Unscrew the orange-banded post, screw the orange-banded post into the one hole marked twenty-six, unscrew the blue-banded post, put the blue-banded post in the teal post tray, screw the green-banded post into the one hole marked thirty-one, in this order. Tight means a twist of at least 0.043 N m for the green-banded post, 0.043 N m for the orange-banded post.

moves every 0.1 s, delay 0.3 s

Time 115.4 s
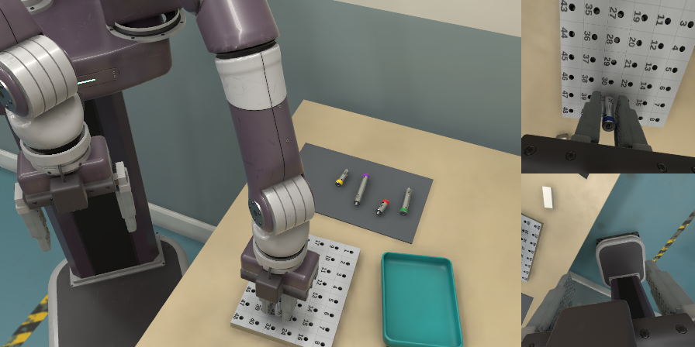C544 R446632359501600500404500471094e404530391 L505676357499600501587501450021e487560390

L499499500499557500500
L499499500499557500500
L499499501500556500500
L499499501500557500500
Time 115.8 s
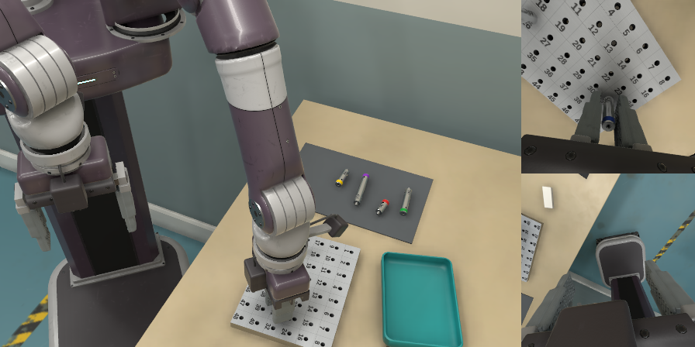C544 R446632359501600500404500471094e404530391 L505676357499600501522501402021e487560390

L499499501500545500500
L499499501500523500500
hold
hold
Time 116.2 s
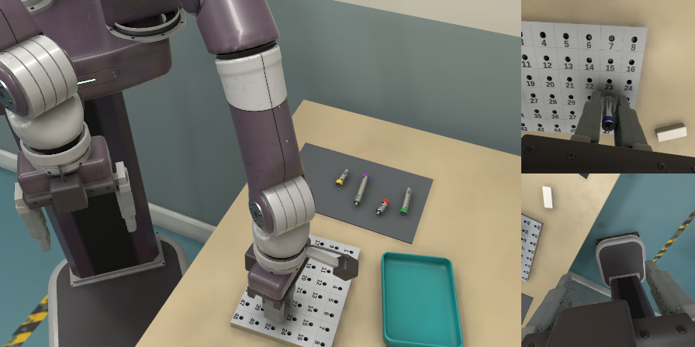C544 R446632359501600500404500471094e404530391 L505677357499600501443500418021e487560390

L499498500499499500479
hold
hold
hold
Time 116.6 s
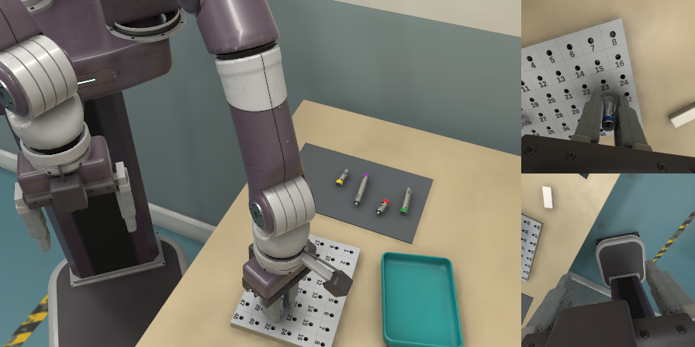C544 R446632359501600500404500471094e404530391 L505677357499600501427500431021e487560390

L499499501500488499500
L499498501500466499500
L499498501500449500500
L499498501500444500500
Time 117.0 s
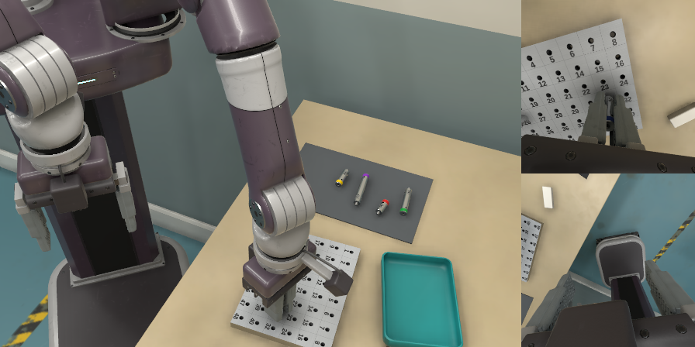C544 R446632359501600500404500471094e404530391 L505677357499600501429500430011e487560390

L499498501500443499500
L499498501500443499500
L499498501500443500500
L499498501500443500500
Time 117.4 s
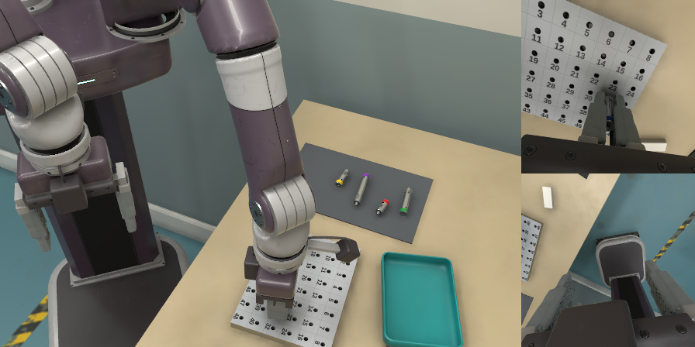C544 R446632358501600500404501471094e404530391 L505677357499600501492500400011e487560390

L499498501501443500500
L499498501501443500500
L499498501500444500500
L499498502501443500500
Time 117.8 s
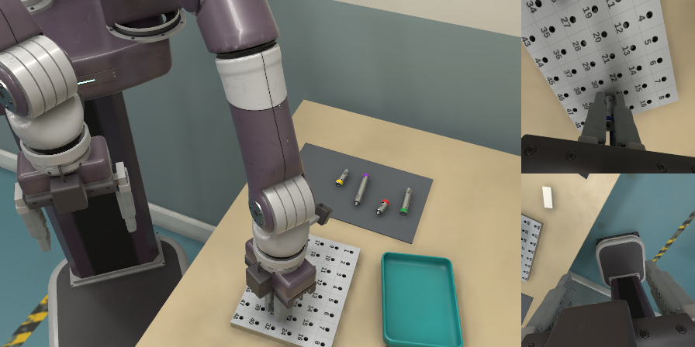C544 R446632359501600500404501471094e404530391 L505676357499600500568501427011e487560390

L499498502501443500500
L498498502501443500500
L498498502501443500500
L498498502500443500500
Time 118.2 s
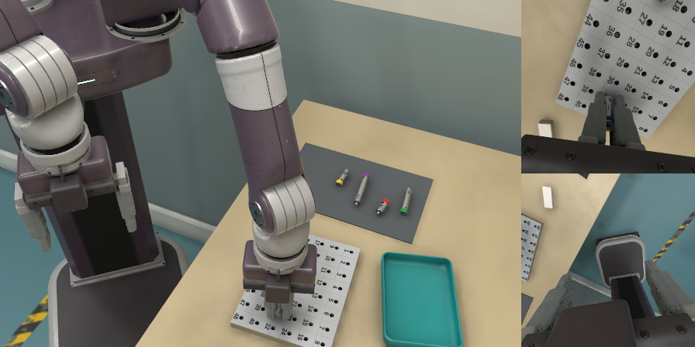C544 R446632359501600500404501471094e404530391 L505676357500600500600500500012e487560390

L498498502500443500500
L498498502501443500500
L498498501500443500500
L498498501500443500500
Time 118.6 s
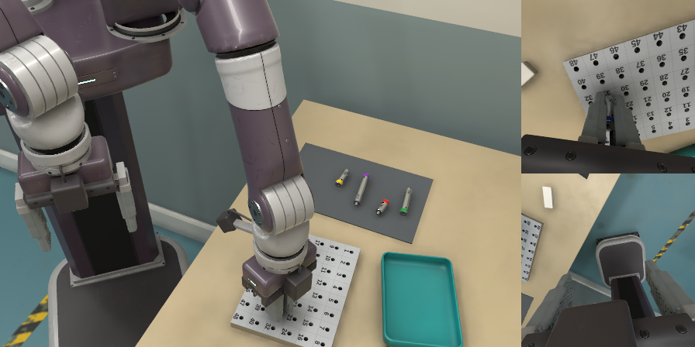C544 R446632359501600500404500471094e404530391 L505676357500600500568500574011e487559390

L498498501500444501500
L498498501500444500500
L498498501500443500500
L498498501500443500500
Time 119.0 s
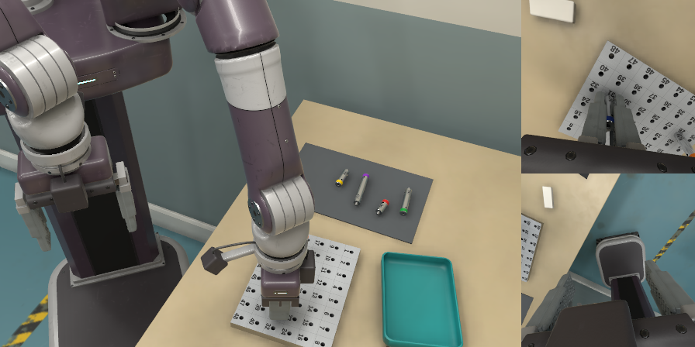C544 R446632359501600500404500471094e404530391 L505676357500600501492499600011e487560390

L498498501500443500500
L498498501500443500500
L498498501500443500500
L498498501500443500500
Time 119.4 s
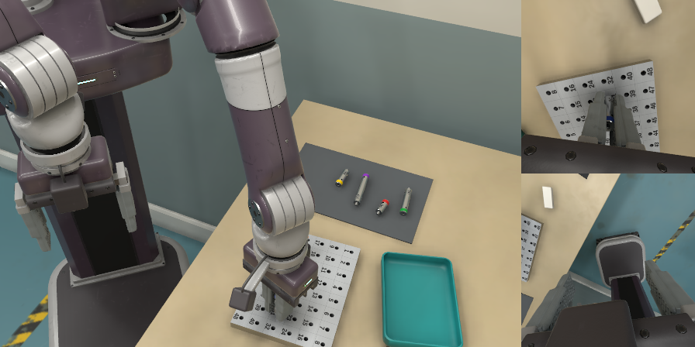C544 R446632359501600500404500471094e404530391 L505676357500600501421499562011e487560390

L498498500500455500500
L498498500500477500500
hold
hold
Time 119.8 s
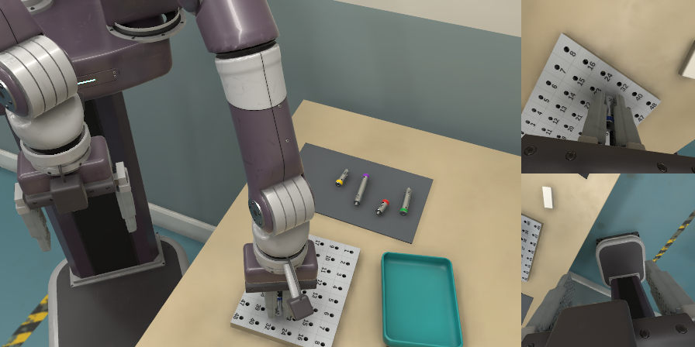C544 R446632359501600500404500471094e404530391 L505676357500600501401500486011e487560390

L499498501500501500510
hold
hold
hold
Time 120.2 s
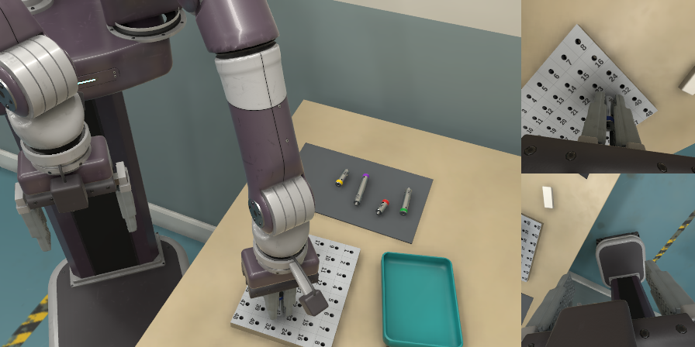C544 R446632359501600500404500471094e404530391 L505676357500600501403500474012e487560390

L499499500500504500500
L499499500500523500500
L499499501500543500500
L499499501500554500500
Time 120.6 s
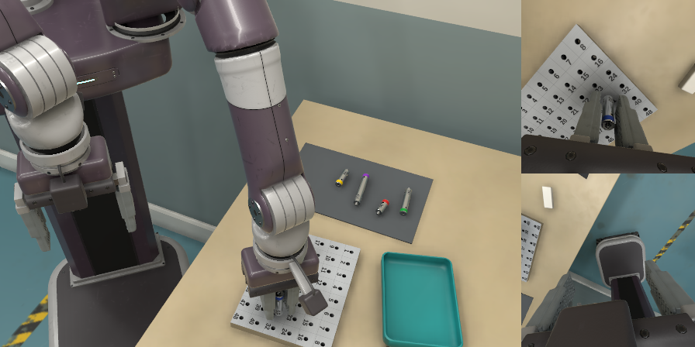C544 R446632359501600500404501471094e404530391 L505676357499600501403500475021e487560390

L499499501499557500500
L499499500499557500500
L499499501500557500500
L498499501500557500500
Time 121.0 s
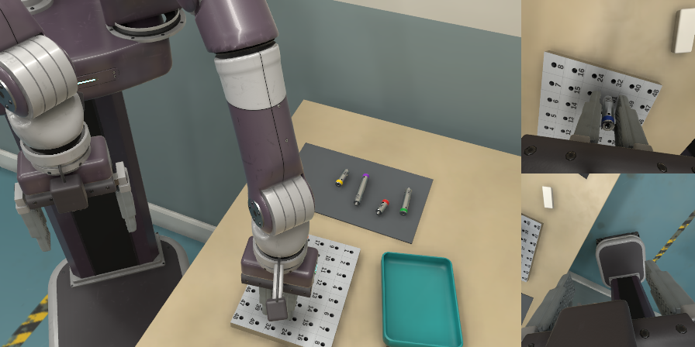C544 R446632359501600500404500471094e404530391 L505676357500600501407499536021e487560390

L499499501500557500500
L499499500500557500500
L499499500500557500500
L499499501500557500500
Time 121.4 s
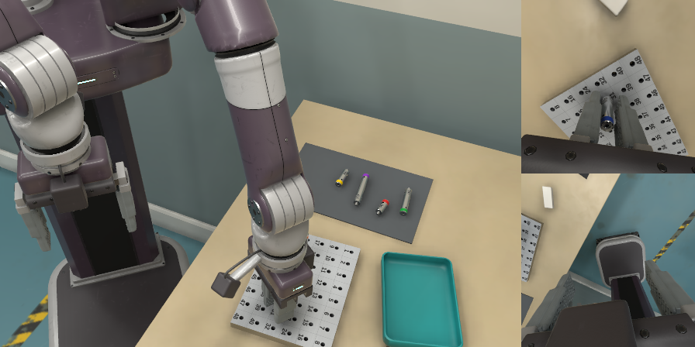C544 R446632359501600500404500471094e404530391 L505676357500600500463500593021e487560390

L499499501500557500500
L499499501501557500500
L499499500500556500500
L499499500500557500500
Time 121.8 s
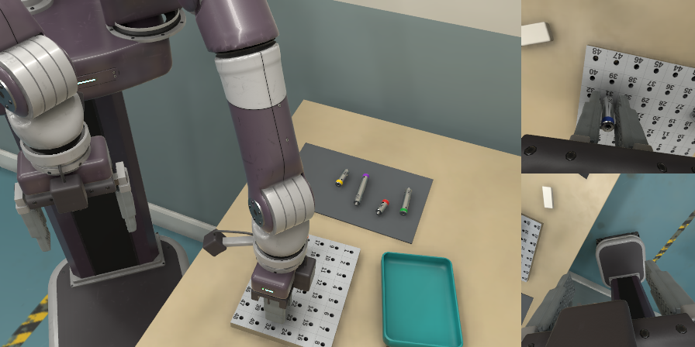C544 R446632359501600500404501471094e404530391 L505676357500600500544500590021e487560390

L499499501500557500500
L499499501500557500500
L499498501500557500500
L499498501500557500500
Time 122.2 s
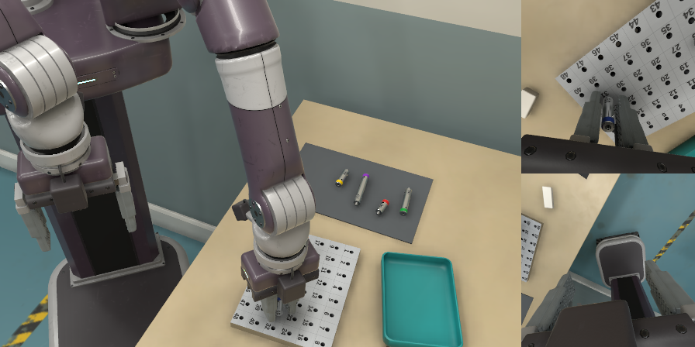C544 R446632359501600500404501471094e404530391 L505676357499600501596500529021e487560390

L499499500500557500500
L499499500500556500500
L499499501499556500500
L499499501499557500500
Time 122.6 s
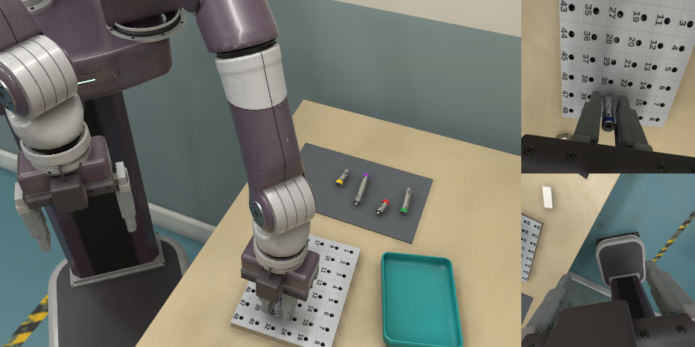C544 R446632359501600500404500471094e404530391 L505676357499600501586501449021e487560390

L499499501500557500500
L498499500500557499500
L499499500500557500500
L499499501500557500500
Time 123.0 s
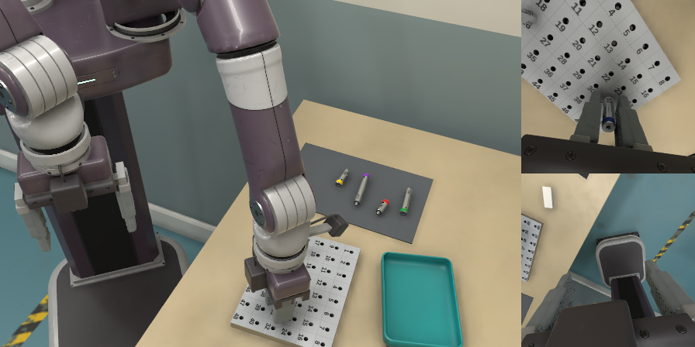C544 R446632359501600500404500471094e404530391 L505676357499600501522501402021e487560390

L499499501499553500500
L499499501499534500500
L499499501500513500500
hold
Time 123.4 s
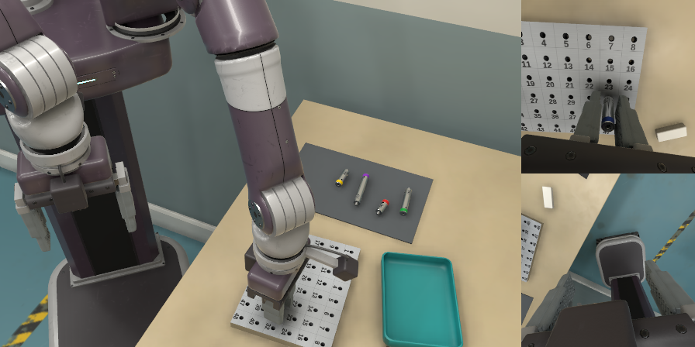C544 R446632359501600500404501471094e404530391 L505677357500600501443501418021e487560390

L499498500500500500478
hold
hold
hold
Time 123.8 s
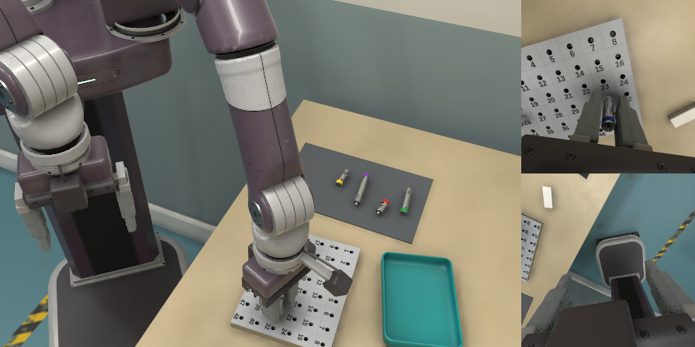C544 R446632359501600500404501471094e404530391 L505677357499600501428500431019e487560390

L499499500500497500500
L499498500500480500500
L499498500500462499500
L499498500500454499500
L499498501500452500500
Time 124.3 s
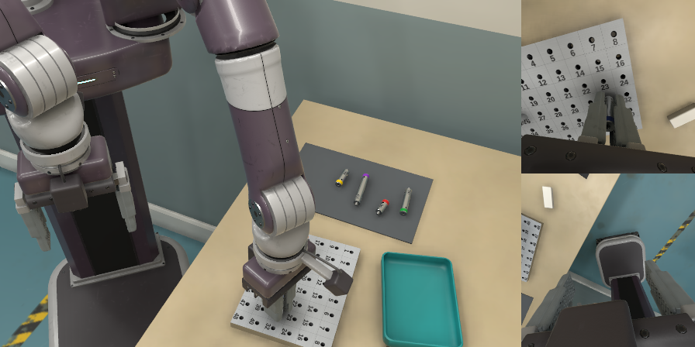C544 R446632359501600500404501471094e404530391 L505677357499600501431500428012e487560390

L499498501500452500500
L499498501500452499500
L499498501500452499500
L499498501500452500500
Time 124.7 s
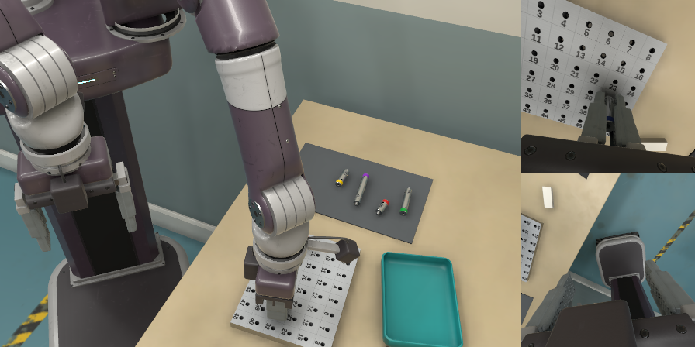C544 R446632359501600500404501471094e404530391 L505677357499600501490501400012e487560390

L499498501500452500500
L499498502501451500500
L499498502501451500500
L499498502501455500500
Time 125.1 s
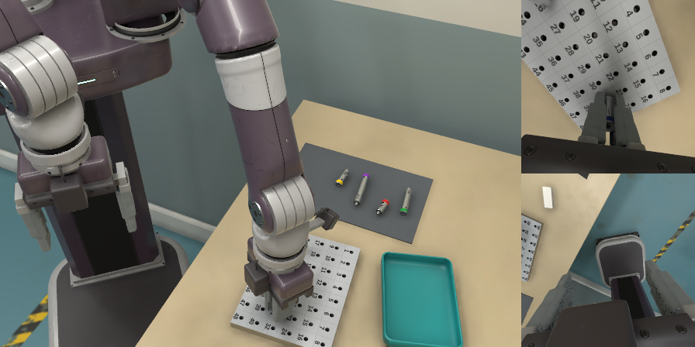C544 R446632359501600500404500471094e404530391 L505676357499600500556501417012e487560390

L499498502501472500500
L499498502501489500500
hold
hold
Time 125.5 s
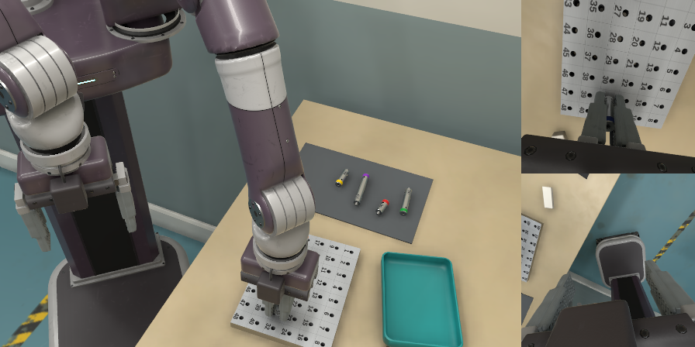C544 R446632359501600500404501471094e404530391 L505676357499600500595501469012e487560390

L499498502501501500518
hold
hold
L499499501500500500500
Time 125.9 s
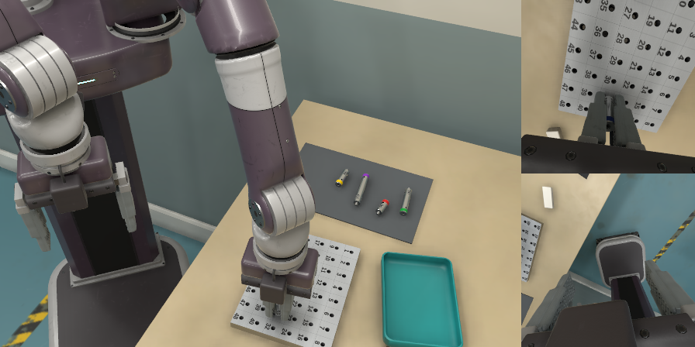C544 R446632359501600500404501471094e404530391 L505676357499600500596501473012e487560390

hold
L499499500498501500500
L499499500496503501500
L499499501492505503500
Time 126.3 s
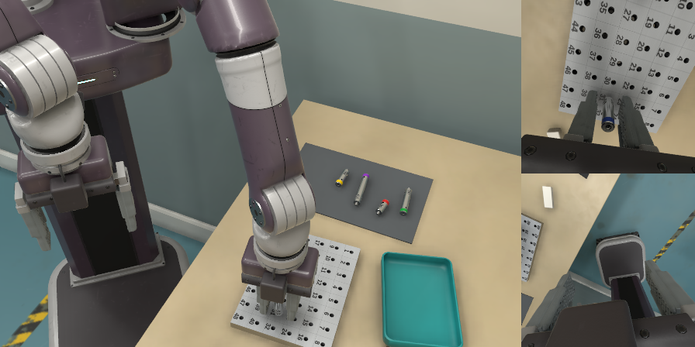C544 R446632359501600500404500471094e404530391 L505676357499600501596501473030e487560390

Re500502499 L500498501489507504500e510495508
L501497501487509504500
L501498501486510505500
L501498501486510506500
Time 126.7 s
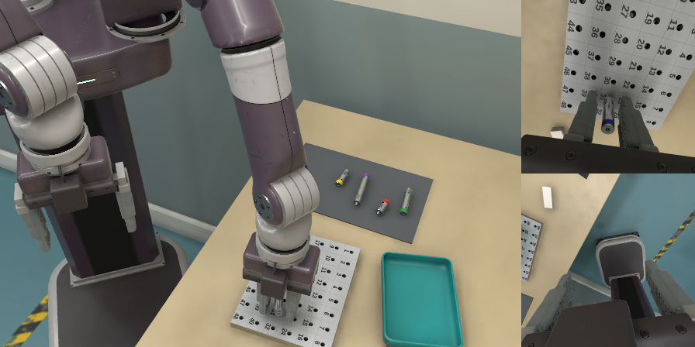C544 R446632359501600500404501471094e404530391 L505676357496600493595501468030e488559392

L500497501486509507500
L500497501486509507500
L500497501486510507500
L499497501487510508500
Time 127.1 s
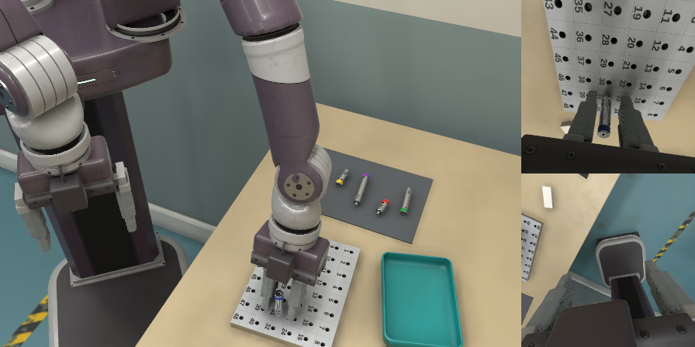C544 R446632359501600500404501471094e404530391 L506676357486596475590501455030e492559398

L499497502487510508500
L500496502488509508500
L500496503489508508500
L499497502492506506500
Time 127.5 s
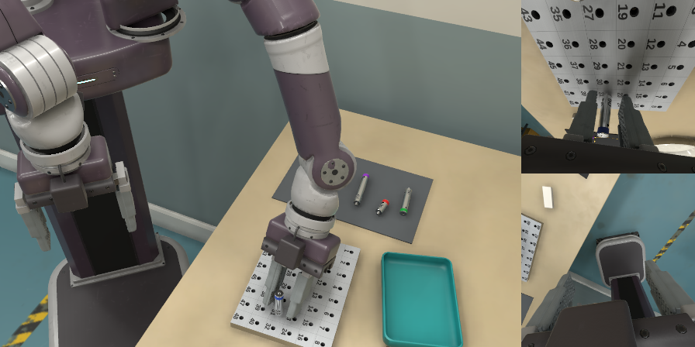C544 R446632359501600500404501471094e404530391 L506675357472587460583501444030e497564406

L498498501495504504500
hold
L499499501499500501500
hold
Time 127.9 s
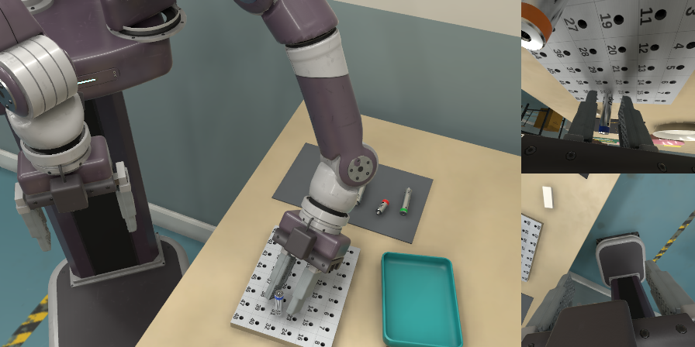C544 R446632359501600500404501471094e404530391 L506674358459578452576500435030e502570410

hold
L498500501
L498500500500500500470
hold
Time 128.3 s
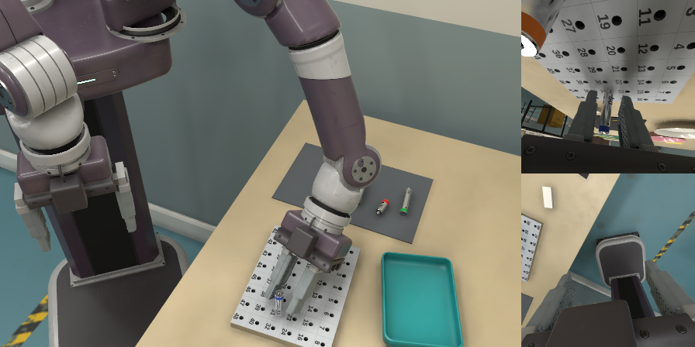C544 R446632359501600500404501471094e404530391 L506674358458576451576501435030e502571411

L499499500
hold
L499499501500499500500
L498499501500492500500
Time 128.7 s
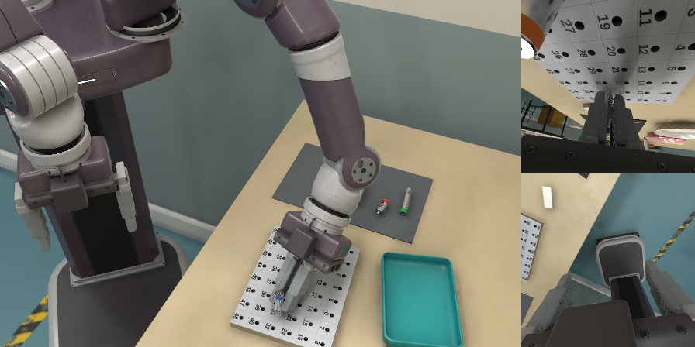C544 R446632359501600500404500471094e404530391 L506674358458576451576501435011e502571410

L498498501500484500500
L498498501500481500500
L498498501500481500500
L498497501500481501500
L497497501500480501500
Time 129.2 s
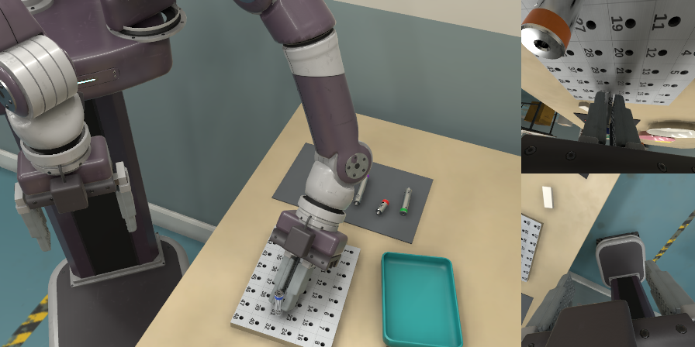C544 R446632359501600500404500471094e404530391 L506674358464576446583500444011e501570412

L497496501500480500500
L497497501500481500500
L497498501500480500500
L498498501500481501500e483497502
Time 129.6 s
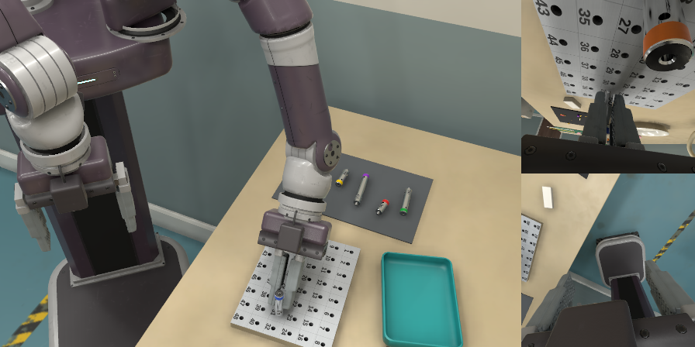C544 R446632359500600500404500471094e404530391 L505674358481576438596500471011e494567415

L499497501500488500500
L499497500
hold
hold
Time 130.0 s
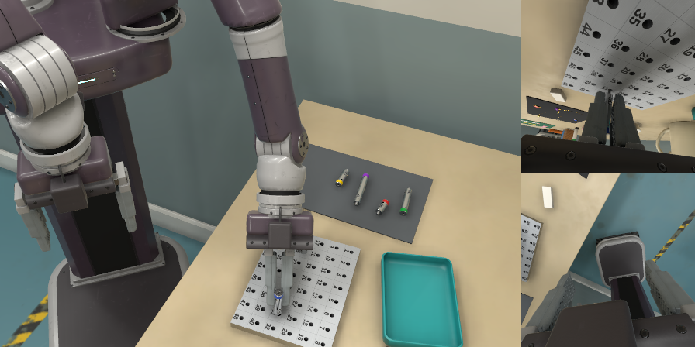C544 R446632359500600500404500471094e404530391 L505674358499576435600501499011e487566416

L499498501
hold
L499498501
L500494501500499501500
L502489501500496503500
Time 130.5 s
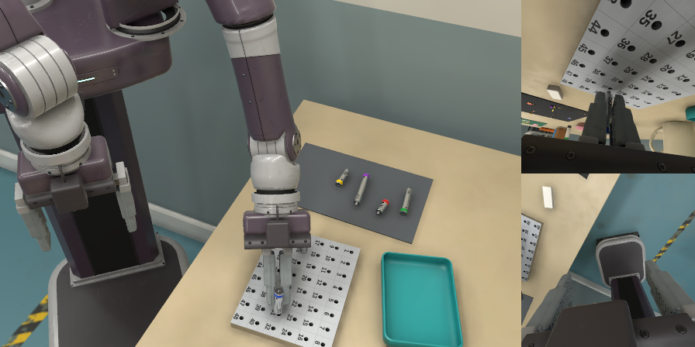C544 R446632359501600500404500471094e404530391 L505673358501576435600501503011e485565417

L506487501500489509500
L511488501499483515500
L516492501498477520500
L519496501498474523500
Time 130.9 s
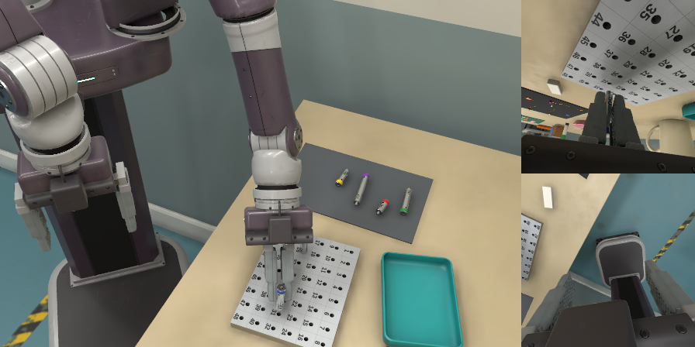C544 R446632359501600500404500471094e404530391 L506670358501576436600504507011e485563417

L520498501498472524500
L520498502498472524500
L520498502498472524500
L520498502498472525500
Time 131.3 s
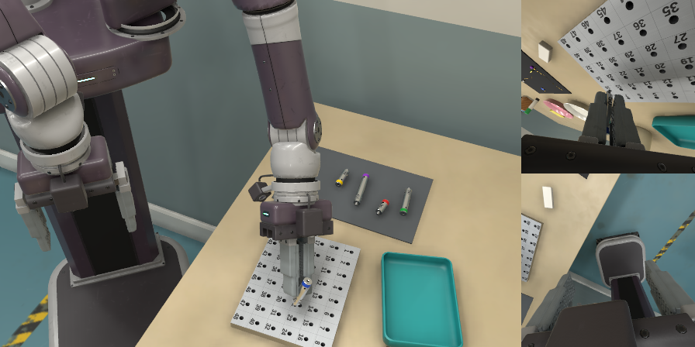C544 R446632359501600500404501471094e404530391 L513668359501576434586533539011e491560416

L521498502498472525500
L521498502497472525500
L521498502497472525500
L521498502497472526500
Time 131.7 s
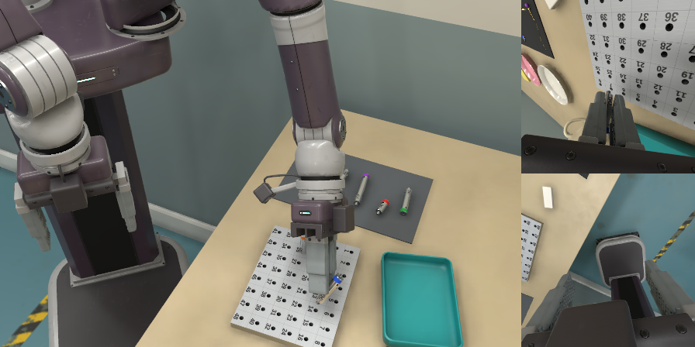C544 R446632359501600500404501471094e404530391 L522668359501574433547559566011e499561415

L521497501497473526500
L521498502497473526500
L522498502497473526500
L522497502497473526500
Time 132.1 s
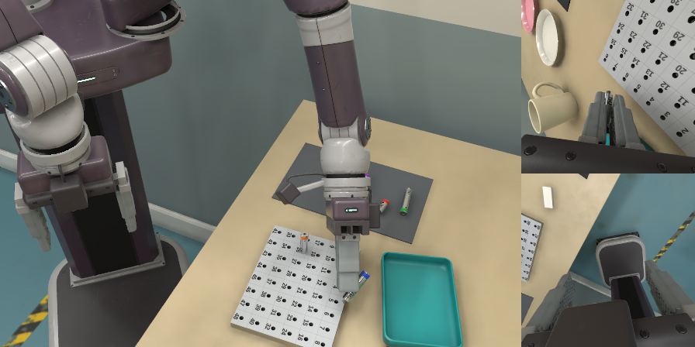C544 R446632359501600500404501471094e404530391 L531668360501572431494569572011e506562416

L522497501497473526500
L522498501497474527500
L522498502497474527500
L522497502497474526500
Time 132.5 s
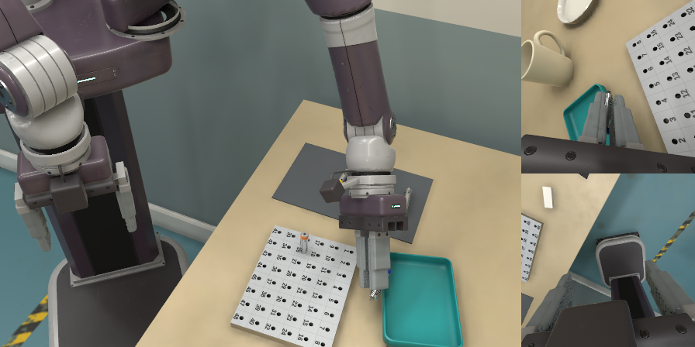C544 R446632359501600500404501471094e404530391 L541667360501570428443559557011e513564417

L523497502496474526500
L522498502496475526500
L519502502497479523500
L515506501498484518500
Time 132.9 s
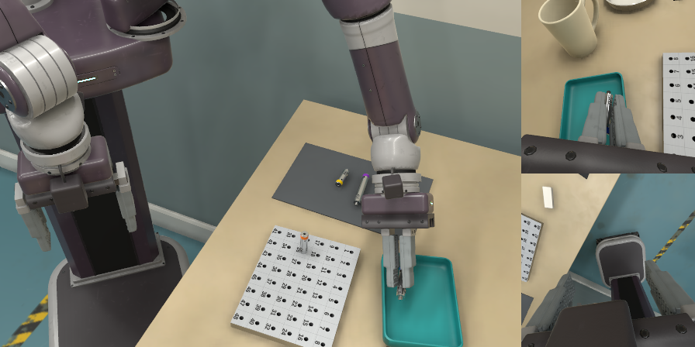C544 R446632359501600500404501471094e404530391 L550667360501567426409531527011e518567419

L508508501498490510500
L503507501499495504500
L500504501
hold
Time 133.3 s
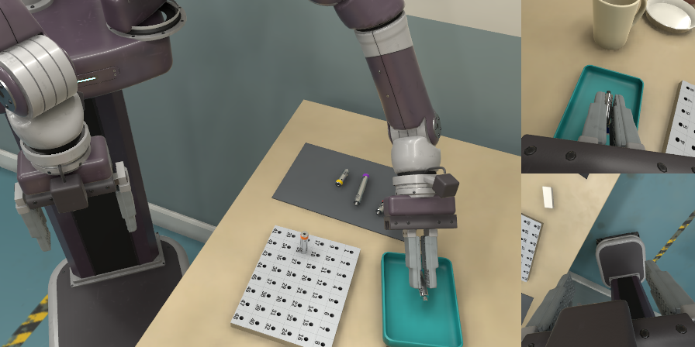C544 R446632359501600500404501471094e404530391 L558669361501565424400502499011e522572421

hold
hold
hold
L498500500
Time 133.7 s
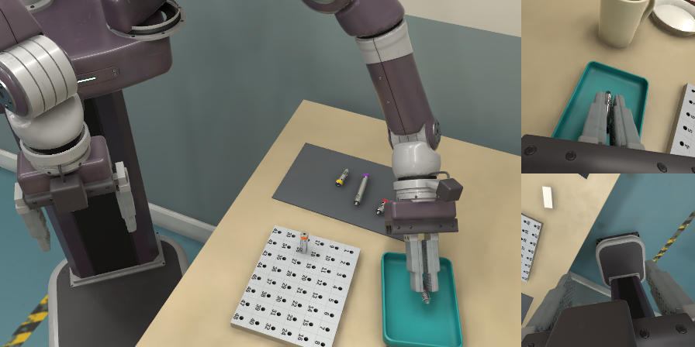C544 R446632359501600500404500471094e404530391 L559671361502564423400500497011e523575421

L498503500
L499507500
L499509501
L499511501
L498511501
L498508500
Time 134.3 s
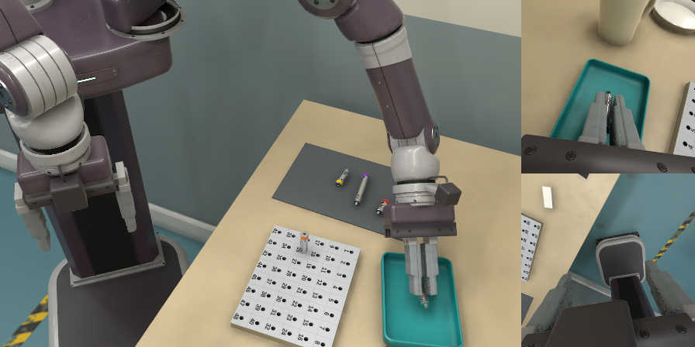C544 R446632359501600500404501471094e404530391 L558673361502564423400500497011e523577421

L498504500
hold
L499499501
hold
